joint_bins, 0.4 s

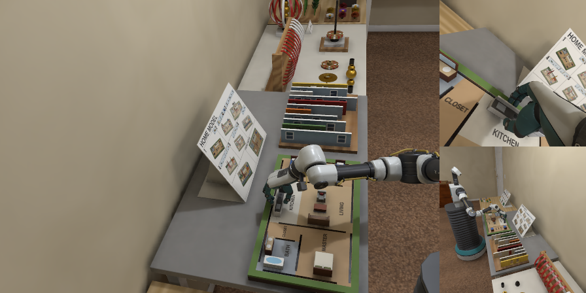R joints 3 52 103 35 -65 28, 471 -491 67, 1 -2 -100, 97 -26 2, 31, tips 15 23 124, 24 70 125, 6 70 125, -10 41 60, -22 40 54. Torso joints 331. Base. Camera 539 447 1078, 9 -78 -62, -99 -2 -12

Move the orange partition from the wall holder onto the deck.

126 148 139 116 110 183 83 128 128 128 128 128 128 128 128 128 128 128 129 127 128 129 128 128 128 128
